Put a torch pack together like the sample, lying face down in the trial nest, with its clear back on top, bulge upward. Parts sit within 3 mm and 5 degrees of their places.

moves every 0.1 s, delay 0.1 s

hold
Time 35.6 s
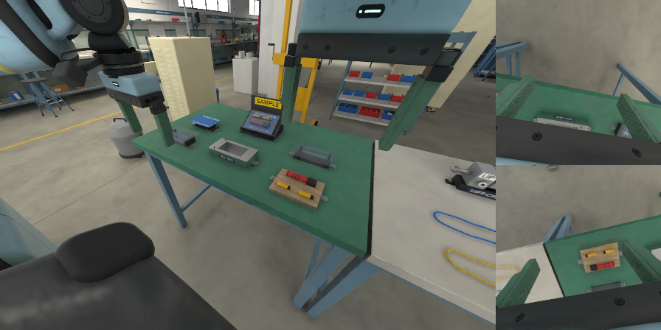C539 R530528298500600500415500552110e579499244 L449549333500600501415500553110e383513296

Re501504502
Re502509506
Re502512508
hold
hold
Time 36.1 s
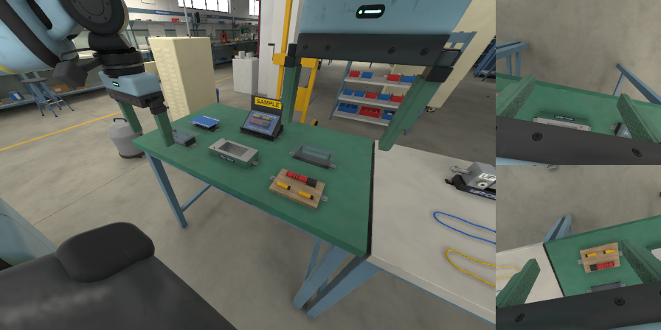C539 R530528298500600500415500552110e579503246 L449550333500600501415500553110e383513296

hold
hold
B502502500
B505506500
B508511500
B511515500
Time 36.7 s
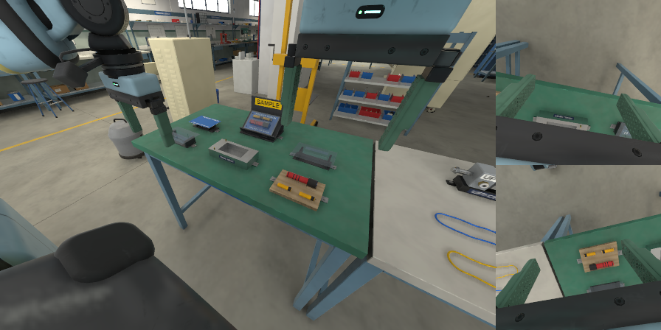C539 R530528298500600501415500552110e579503246 L449549333500600501415500553110e382513296

B514518500
B516521500
B519525500
B521528500
B523530500
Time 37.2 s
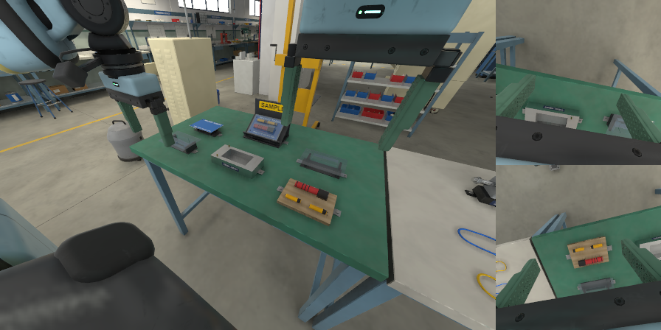C539 R530528298500600501415500552110e579503246 L449549333500600501415500553110e383513296

B525532500
B527534500
B528536501
B528537501
B528538500
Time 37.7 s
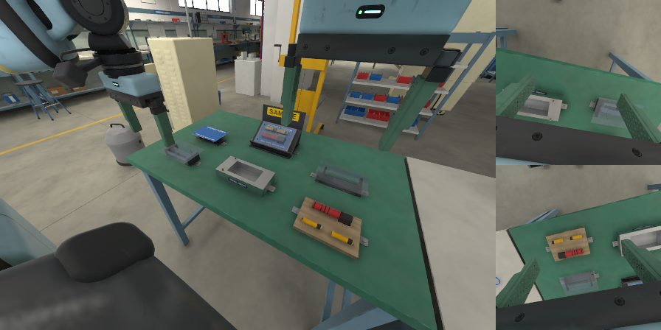C539 R530528298500600500415500552110e579503246 L449550333500600501415500553110e383513296

B529538500
B529537500
B528536500
B527535500
B526534500
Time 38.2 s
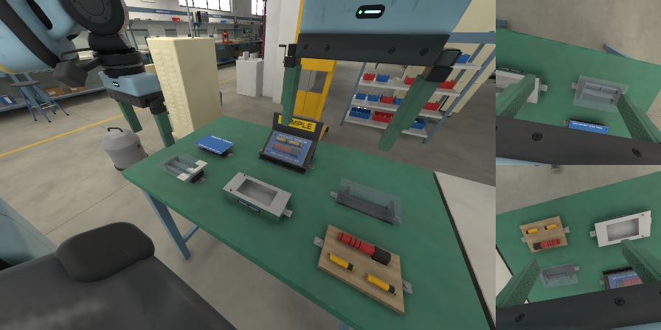C539 R530528298500600500415500552110e579503246 L449550333500600501415500553110e383513296

B525532500
B523529500
B520527500
B518524500
B515520500
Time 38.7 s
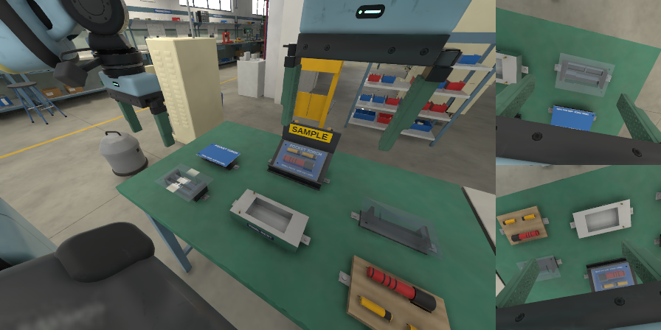C539 R530528298500600500415500552110e579503246 L449550333500600501415500553110e383513296

B513516500
B510513500
B507509500
B503505500
hold
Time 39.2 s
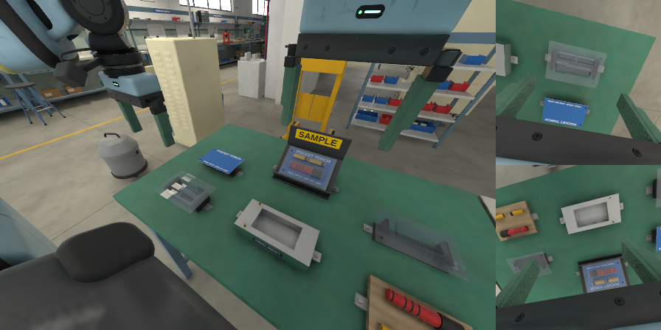C539 R530528298500600500415500552110e580503246 L449550333500600501415500553110e383513296

hold
hold
hold
hold
hold
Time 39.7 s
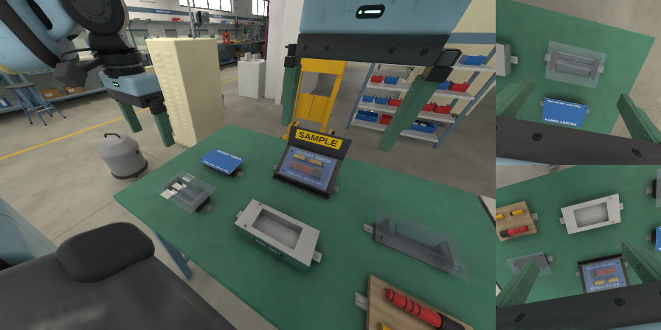C539 R530528298500600500415500552110e579503246 L449550333500600501415500553110e383513296

hold
R505504497500504500460 L500502501500504500460
R510509494500508500460 L500505502500508500460
R515515491500512500460 L500508502500512500460
R519518488500515500460 L499509503500515500460
R521520487500517500462 L499510503500517500460
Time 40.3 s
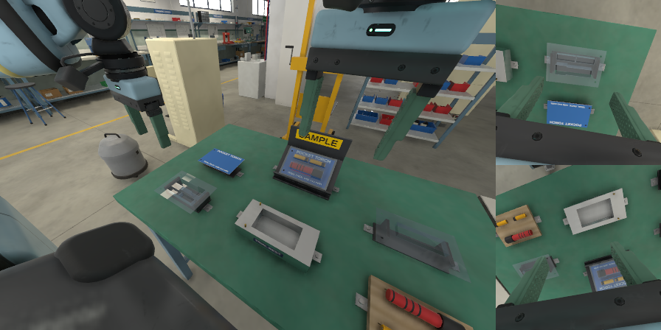C539 R535533295500600501423500564069e588505243 L449552334500600501423500564074e382516297

R522520487500518500500 L500511503500517500460
R522521486499518500500 L500512504500517500471
R522520486499517500500 L499512504500518500500
R522521486500517500500 L499511504500518500500
R522521487500518500500e523506481 L499511503500518500500
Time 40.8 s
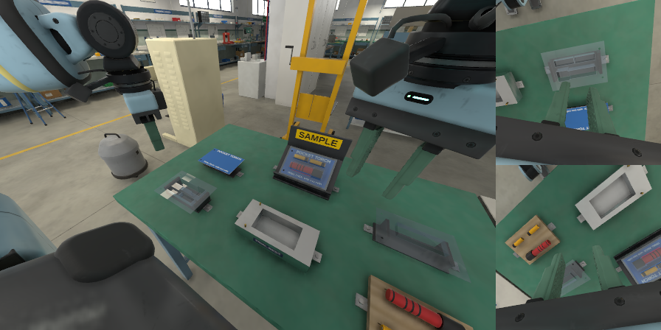C539 R548544288501600500449500586038e603510235 L448558336501600500449500586024e382520299

R522520487500518500500e521505480 L499511503500518500500
R522520486500518500500e520507481 L499511504500517500500
R522521486499518500500e520509481 L499511504500517500500
R522520487500517501500e518509481 L499511504500518500500
R522520487500517500500 L499512503500518500500
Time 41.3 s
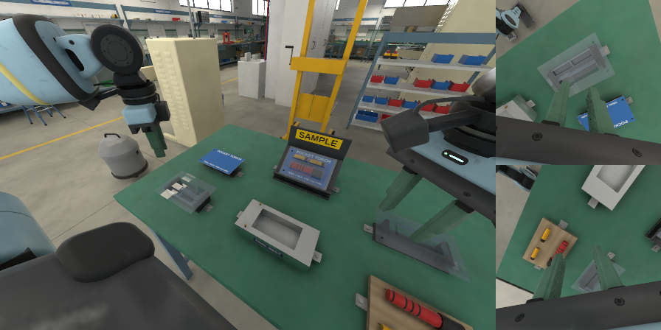C539 R560556280500600500481500598038e614514224 L448565338501600500481500598024e381524300

R522521486500518500500 L500511503500517500500
R522521486500518500500 L500511504500517500500
R522521486499518500500 L499511504500518500500
R522520487499518500500 L499511504500518500500
R522521487500518500500 L499511503500518500500
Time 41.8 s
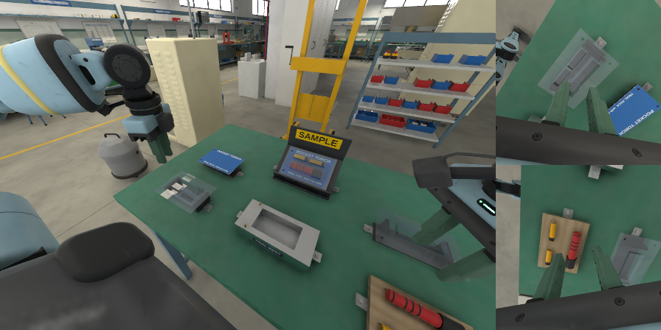C539 R572568273500600500516500599038e622520213 L447571340501600500515500599024e381527301

R521521486500517500500e512509477 L499512503500517500500
R521524486500517500500e510509478 L499514504500517500500
R520531488500517500500 L499522504500517500500
R518537489500515500500 L500530503500515500500
R511536493500509500500 L500532502501510500500
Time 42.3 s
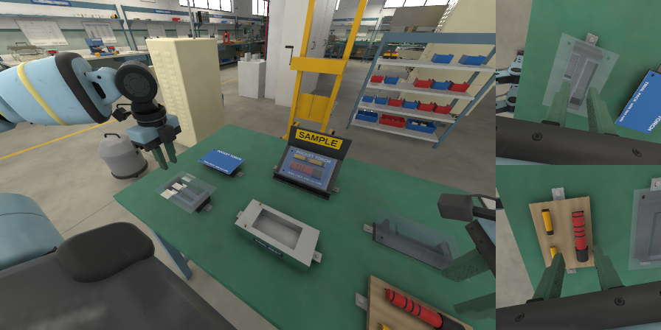C539 R584582266500600500547500588038e629528201 L446581342500600500547500589024e381530302

R505531497 L500530501
R501520499 L500520500
R500509500 L500510500500500500500
R500503500
hold
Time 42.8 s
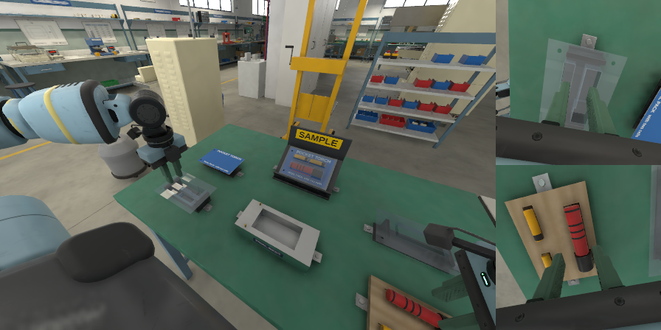C539 R586594265500600500552500586038e630533201 L446592342500600500552500585024e380533302

hold
hold
L499510500
L499519500501500500500
L499522500
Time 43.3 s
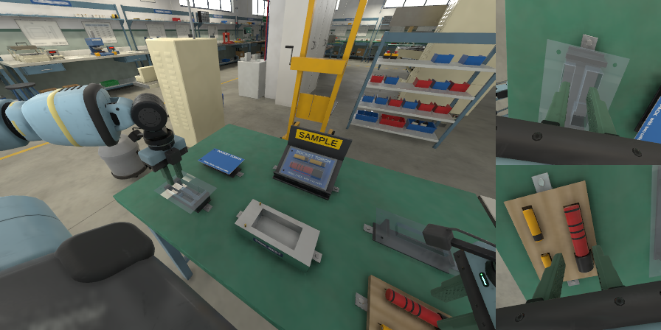C539 R586594265500600500552500586038e630533201 L446596342500600501552500585024e380534302

L500519500
L500513500
L500507500
L500503500
hold
